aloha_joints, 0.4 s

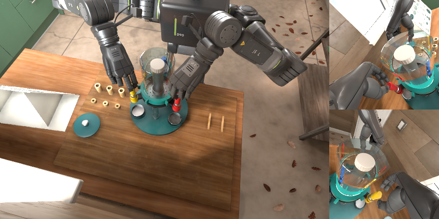R joints 135 50 -94 101 106 -71 17, 507 -161 265, 0 0 -100, 79 61 0, 31, tips 14 23 124, 24 70 126, 6 70 125, -10 40 66, -21 39 59. L joints 110 23 -61 96 81 -91 34, 510 13 265, 0 0 -100, -80 61 0, 4, tips 15 -38 124, 24 -57 126, 6 -56 125, -10 -40 66, -21 -39 60. Torso joints 169. Base. Camera 828 25 755, -44 -8 -89, -21 98 1
[1.928, 0.410, -1.068, 1.668, 1.412, -1.592, 0.600, 0.04, 0.015, -0.038, 0.124, 0.024, -0.057, 0.126, 0.006, -0.056, 0.125, -0.010, -0.040, 0.066, -0.021, -0.039, 0.060, 2.351, 0.866, -1.639, 1.767, 1.848, -1.247, 0.300, 0.33, 0.014, 0.023, 0.124, 0.024, 0.070, 0.126, 0.006, 0.070, 0.125, -0.010, 0.040, 0.066, -0.021, 0.039, 0.059, 0.169, 0.000, 0.000, 0.000]

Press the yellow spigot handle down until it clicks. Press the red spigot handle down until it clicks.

[1.927, 0.412, -1.068, 1.671, 1.412, -1.593, 0.601, 0.04, 0.015, -0.038, 0.124, 0.024, -0.057, 0.125, 0.007, -0.056, 0.126, -0.010, -0.040, 0.066, -0.021, -0.040, 0.060, 2.351, 0.862, -1.639, 1.767, 1.847, -1.247, 0.303, 0.33, 0.015, 0.023, 0.124, 0.024, 0.069, 0.126, 0.006, 0.069, 0.125, -0.010, 0.040, 0.065, -0.021, 0.039, 0.059, 0.169, 0.000, 0.000, 0.000]
